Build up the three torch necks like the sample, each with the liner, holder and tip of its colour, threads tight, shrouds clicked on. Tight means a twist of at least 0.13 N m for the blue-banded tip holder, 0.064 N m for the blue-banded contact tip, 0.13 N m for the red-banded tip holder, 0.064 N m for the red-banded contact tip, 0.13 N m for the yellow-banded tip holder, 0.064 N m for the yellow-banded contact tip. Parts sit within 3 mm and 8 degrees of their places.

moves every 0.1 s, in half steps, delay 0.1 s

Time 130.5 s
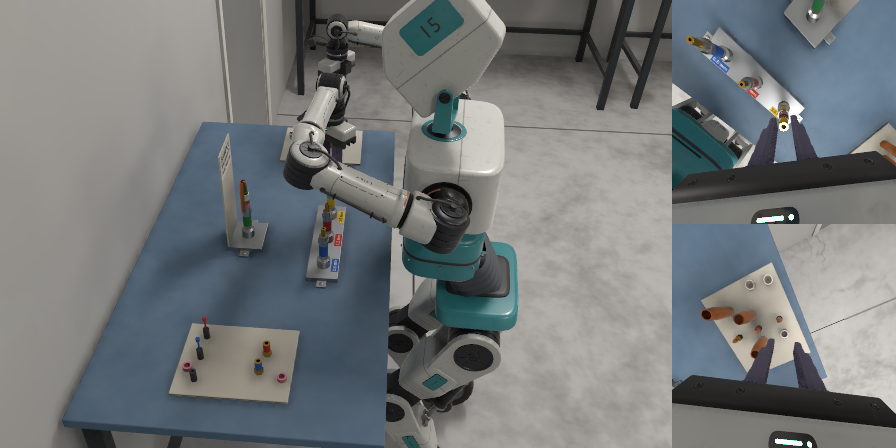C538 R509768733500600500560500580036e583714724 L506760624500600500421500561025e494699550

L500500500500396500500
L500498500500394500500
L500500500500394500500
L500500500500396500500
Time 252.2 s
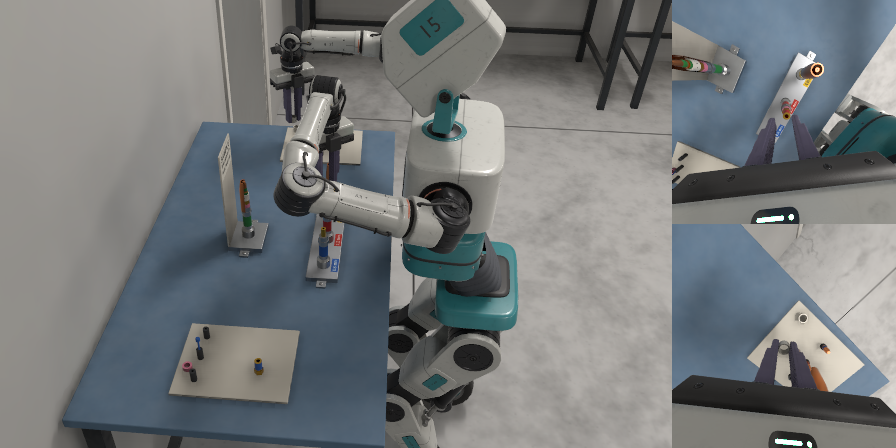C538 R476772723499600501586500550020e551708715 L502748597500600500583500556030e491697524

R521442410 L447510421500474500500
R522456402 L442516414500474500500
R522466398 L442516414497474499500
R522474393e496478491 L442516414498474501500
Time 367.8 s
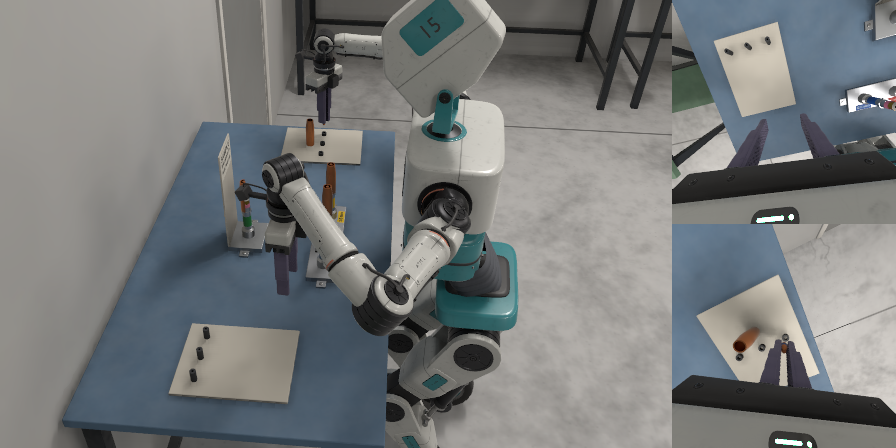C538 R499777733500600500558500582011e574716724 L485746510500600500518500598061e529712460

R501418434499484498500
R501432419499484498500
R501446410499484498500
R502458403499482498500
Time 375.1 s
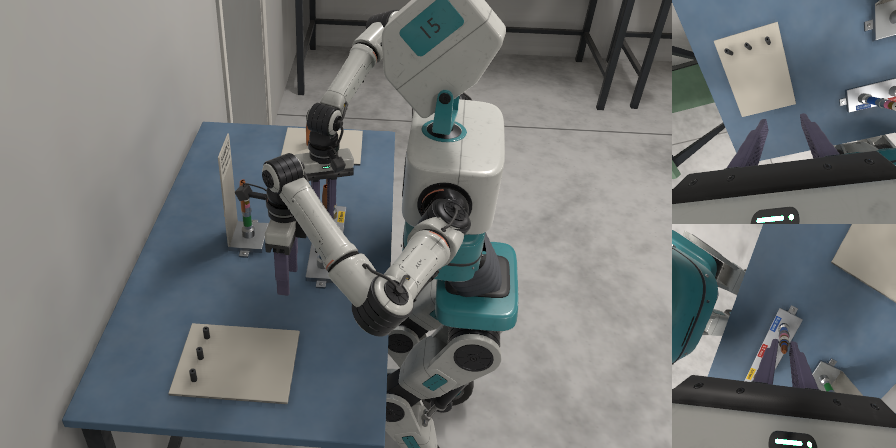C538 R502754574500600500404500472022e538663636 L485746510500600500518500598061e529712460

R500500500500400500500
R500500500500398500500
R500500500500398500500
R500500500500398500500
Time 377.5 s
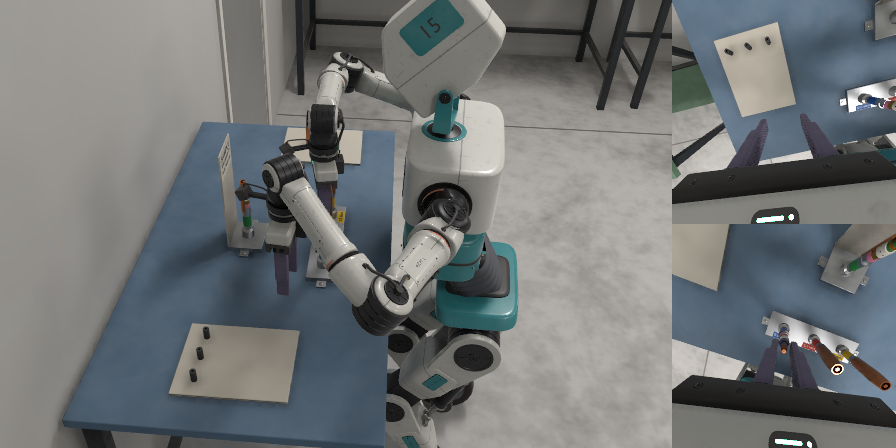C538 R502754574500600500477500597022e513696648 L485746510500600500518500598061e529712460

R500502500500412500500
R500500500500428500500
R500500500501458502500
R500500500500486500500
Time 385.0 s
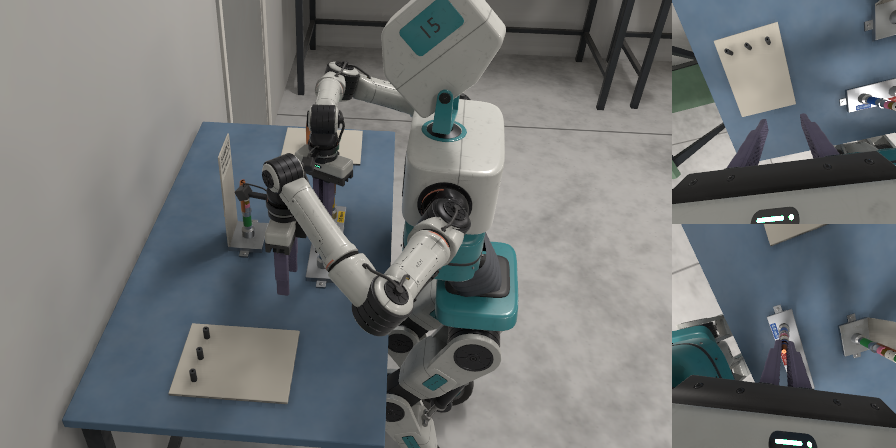C538 R502755575500600500418500557011e511701648 L485746510500600500518500598061e529712460

R500500500500594500500
R500500500500598500500e507478501
R500500500500600500500
R498500501500600500500
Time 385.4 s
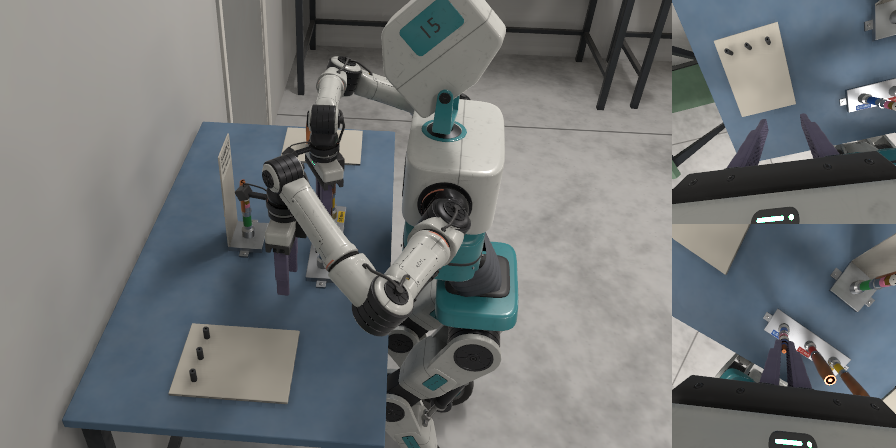C538 R502755574500600500473500596011e512697648 L485746510500600500518500598061e529712460

R498500501500600500500
R498500501500602500500e512472501
R499500503500602500500
R499500503500600500500
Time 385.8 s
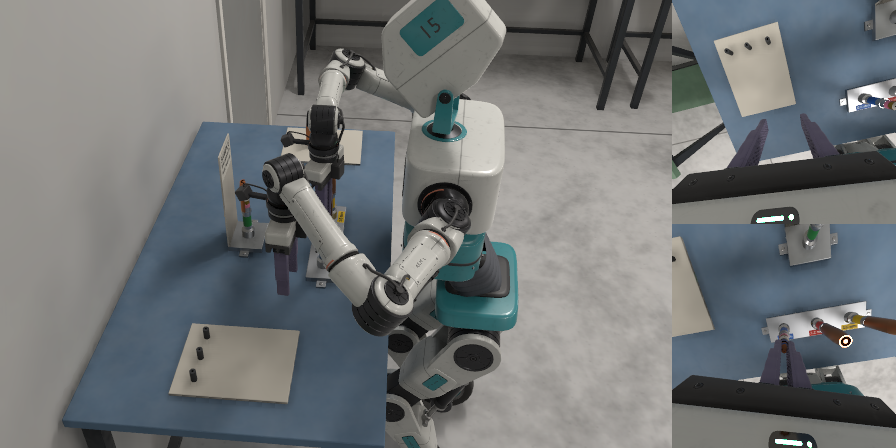C538 R502755574500600500548500588011e514692648 L485746510500600500518500598061e529712460

R499500503500600500500
R499500503500600500500
R499500503502600499500
R502500504502600499500
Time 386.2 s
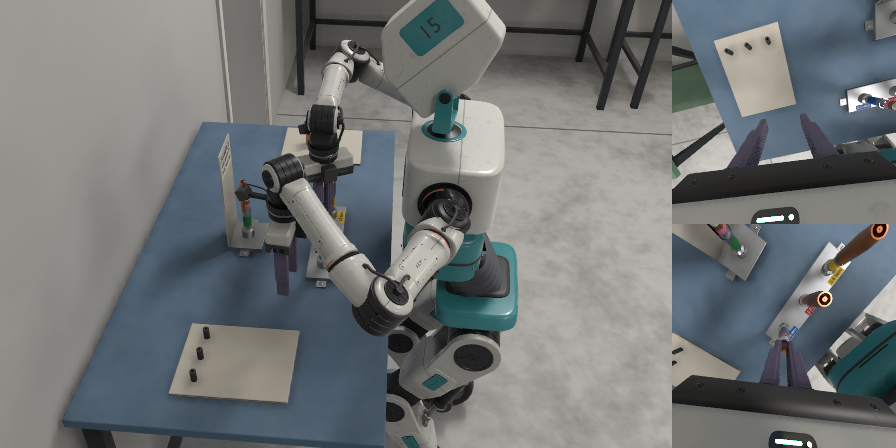C538 R502755574500600499595500530011e516687648 L485746510500600500517500598061e529712460

R502500504500600500500e518468496
R502500504502600499500
R502500504502600499500
R502500504502600499500
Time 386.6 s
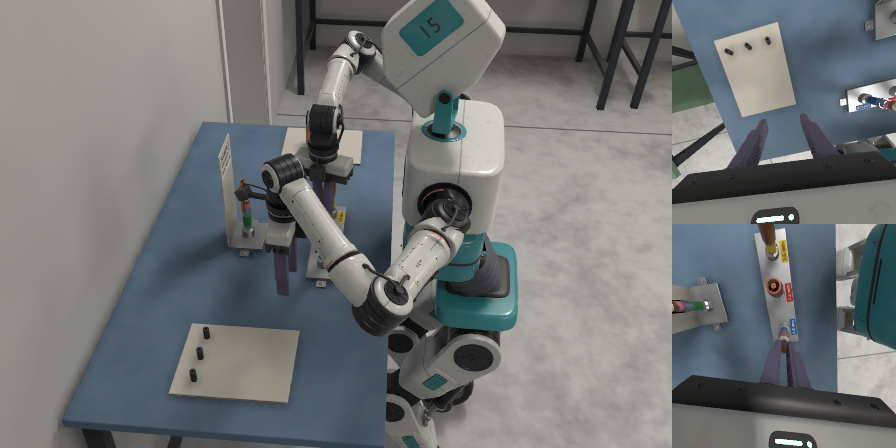C538 R502755574500600499589500455011e520681647 L485746510500600500518500598061e529712460

R502500504502600499500
R503500503502600499500e525466487
R503500503502600499500
R503500503500600500500
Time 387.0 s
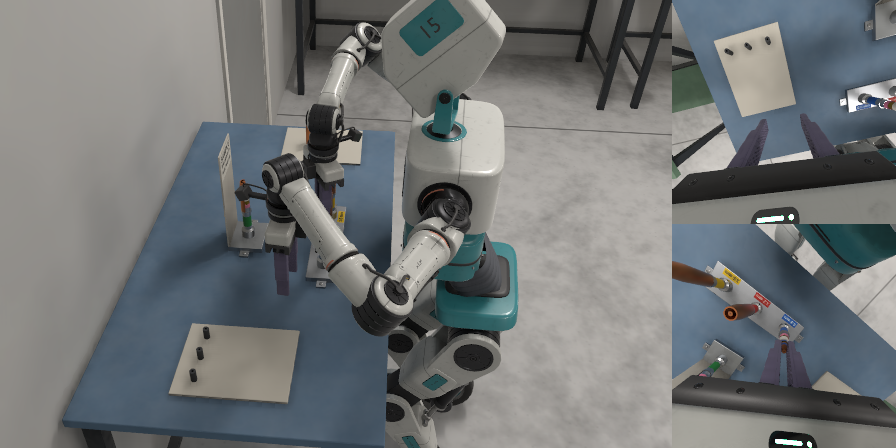C538 R502755574500600500532500405011e525675645 L485746510500600500518500598061e529712460

R503500501500600500500
R503500501502600499500
R503500501500600500500
R503500501500600500500e535472475
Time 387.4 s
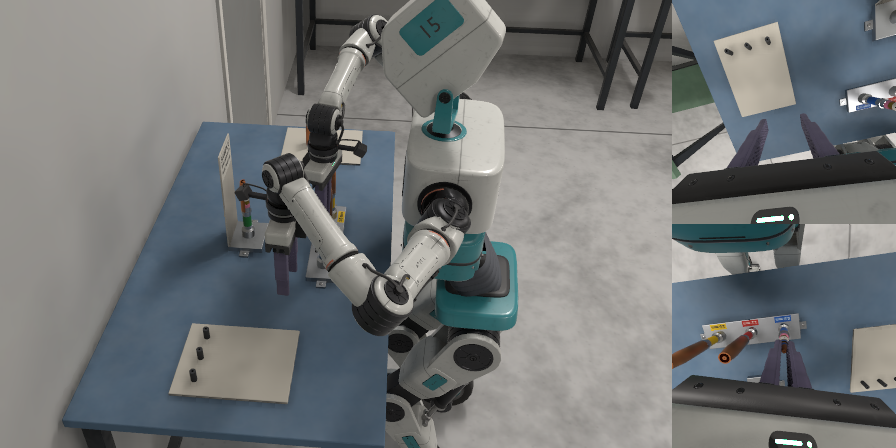C538 R502755574500600500457500410011e530668641 L485746510500600500518500598061e529712460

R503500501500596500515
R502500499500584500511
R502500499500564500500
R500500500500522500500
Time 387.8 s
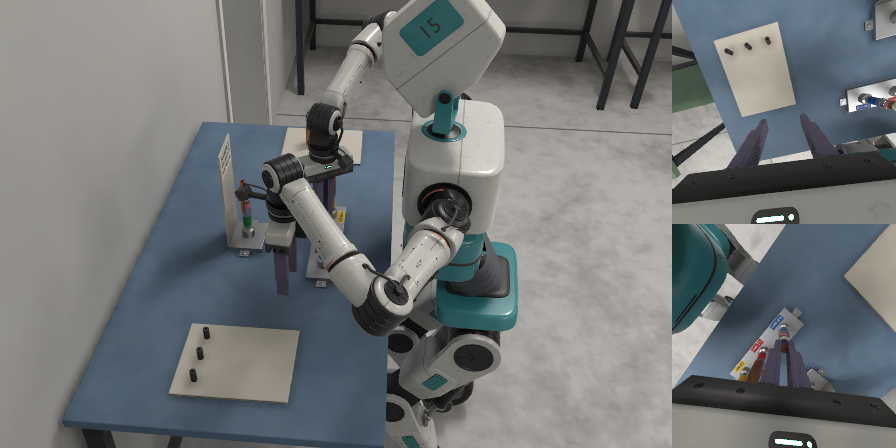C538 R502755574500600500408500461016e537663636 L485746510500600500518500598061e529712460

R500500500500478500500
R500500500500438500500
R500500500500410500500
R500500500500400500500
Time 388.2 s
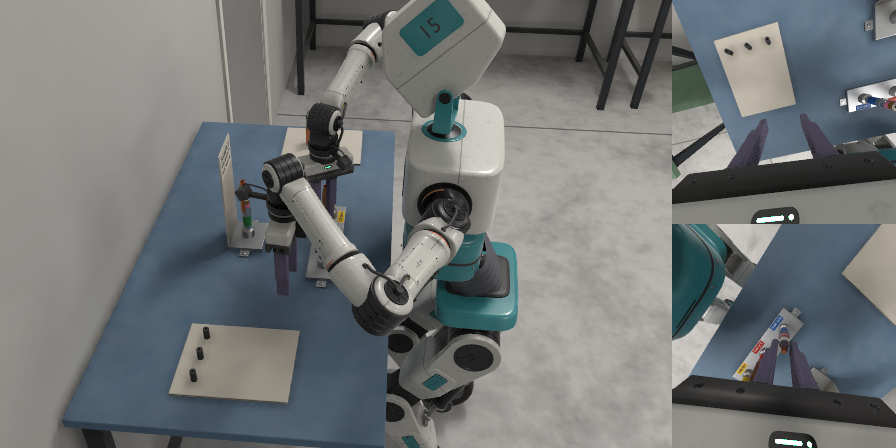C538 R502755574500600500413500451022e536664637 L485746510500600500518500598061e529712460

R498500501500398500500
R500500500500398500500
R500500500500398500500
R500502500500398500500e478524514
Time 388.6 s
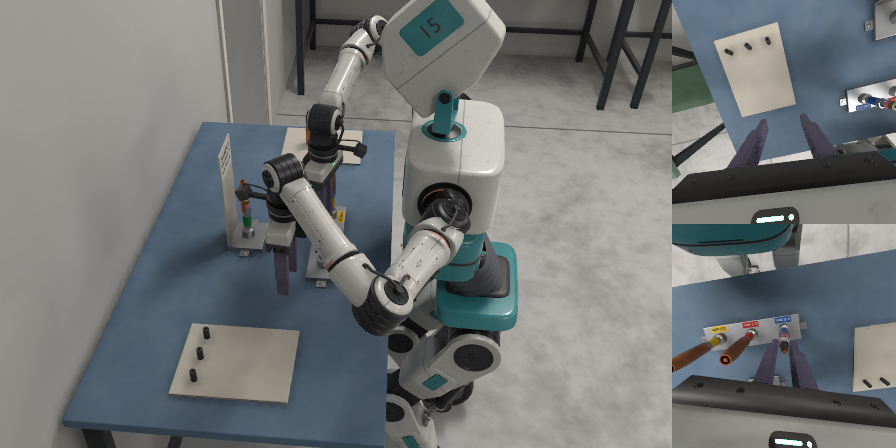C538 R502755574500600500473500404022e529670643 L485746510500600500518500598061e529712460

R500502500500400500500
R500500500500400500500
R500500500500400500500
R500500500500398500500
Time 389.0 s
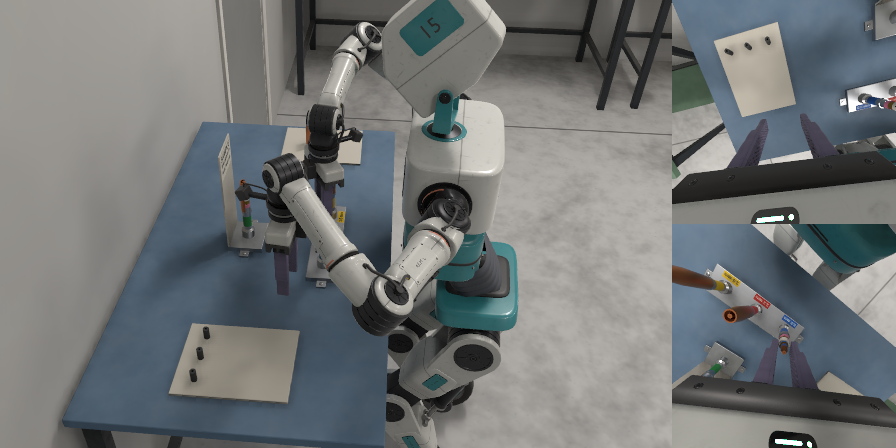C538 R502755574500600500548500412022e523676646 L485746510500600500518500598061e529712460

R500500500500398500500
R500500500500400500500
R500500500500400500500e486524504
R500500500500398500500
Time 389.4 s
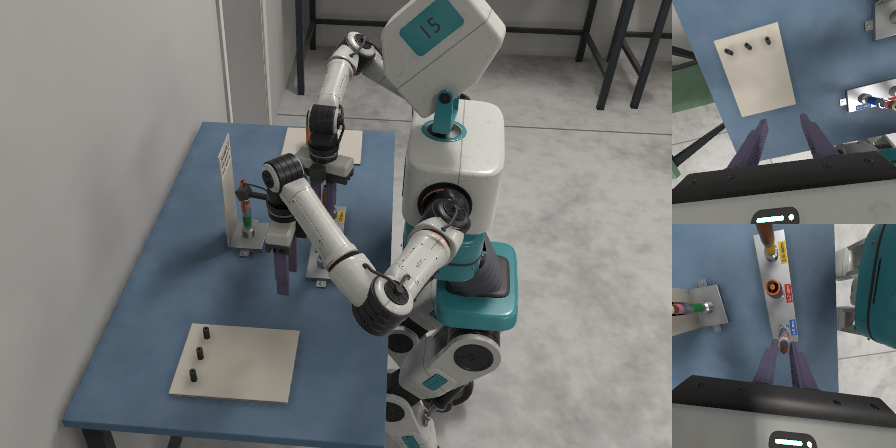C538 R502755574500600500596500471022e519683648 L485746510500600500518500598061e529712460

R500500500500398500500
R500500500500400500500
R500500500502400499500
R500500500502398499500
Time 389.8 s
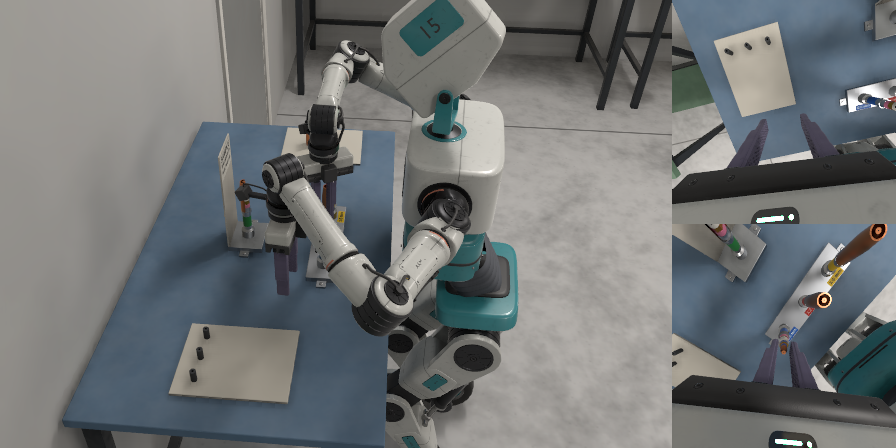C538 R502755574500600499588500547022e516689649 L485746510500600500517500598061e529712460

R502502499500398500500e491518500
R500502500500398500500
R500500500500398500500
R500500500500400500500
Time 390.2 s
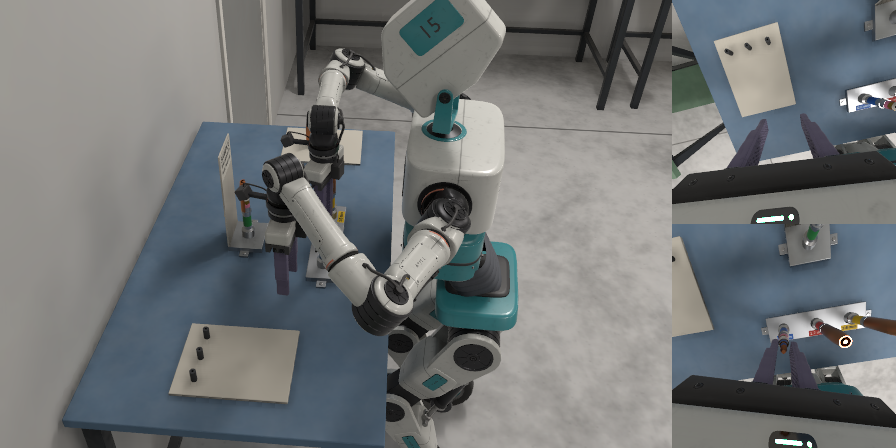C538 R502755574500600500529500596022e513694648 L485746510500600500518500598061e529712460

R500500500500400500500
R500500500500398500500
R500500500500400500478
R500500500500410500500
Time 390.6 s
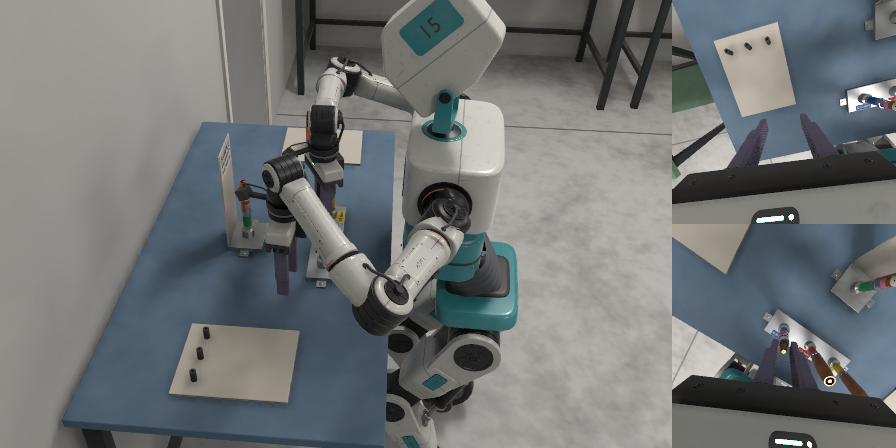C538 R502755575500600500454500589022e511699648 L485746510500600500518500598061e529712460

R500502500501428502500
R500500500501458502500
R500500500
hold
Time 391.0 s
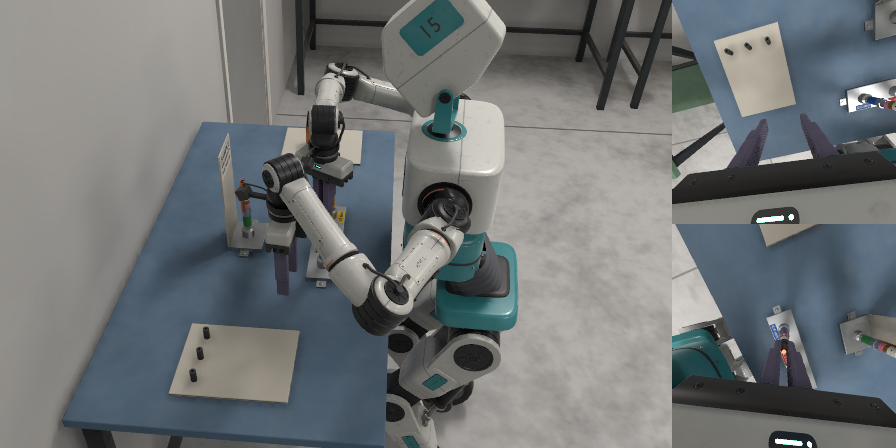C538 R502755574500600500415500553011e511702648 L485746510500600500518500598061e529712460

hold
hold
hold
R500500500500530500500e504486498
R500500500500564500500
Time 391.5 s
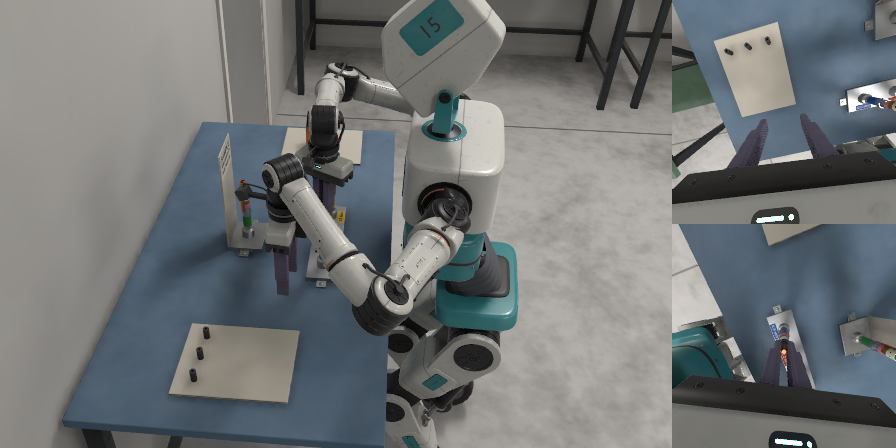C538 R502755574500600500417500555011e511702648 L485746510500600500518500598061e529712460

R500500500500586500500
R500500500500600500500
R500500500500606500500
R500500500500606500500
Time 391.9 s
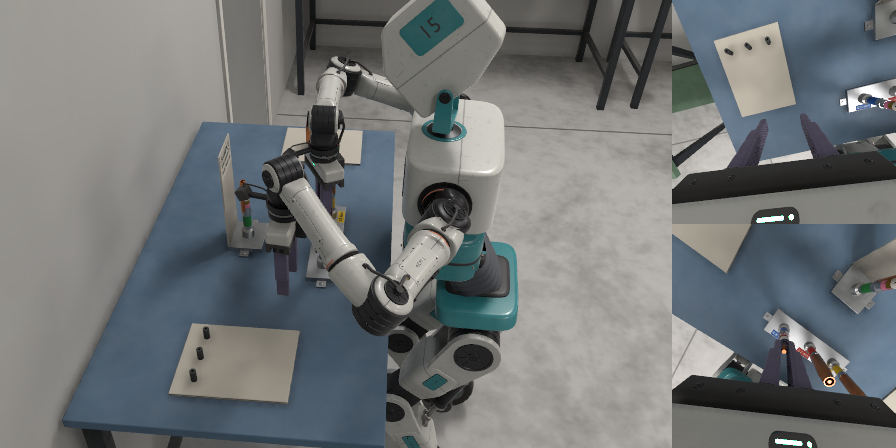C538 R502755574500600500471500596011e512698648 L485746510500600500517500598061e529712460

R500500500500606500500
R500500500500606500500e510476502
R499500503500606500500
R499500503500608500500
